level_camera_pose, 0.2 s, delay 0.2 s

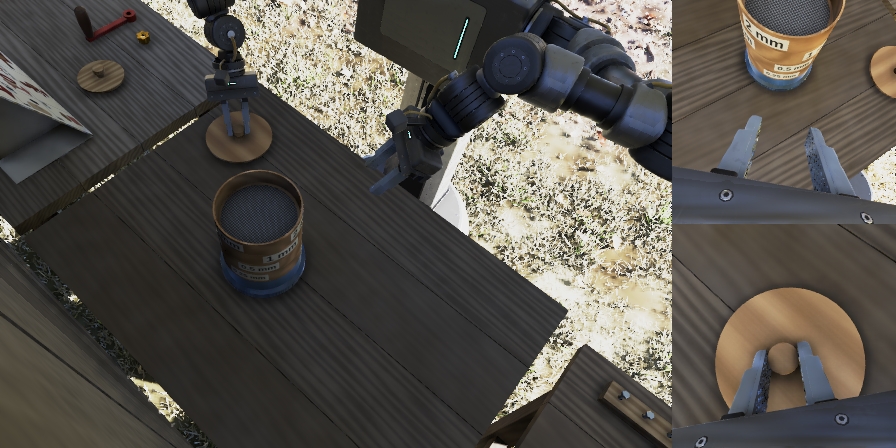R -157 909 794, 11 85 -51, -98 0 -21, 27. L 119 703 525, -55 84 -6, -11 0 99, 44. Camera 1763, 6 85 52, 100 -7 0
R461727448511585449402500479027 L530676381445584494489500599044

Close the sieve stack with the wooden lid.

R461721447511585449402500479000
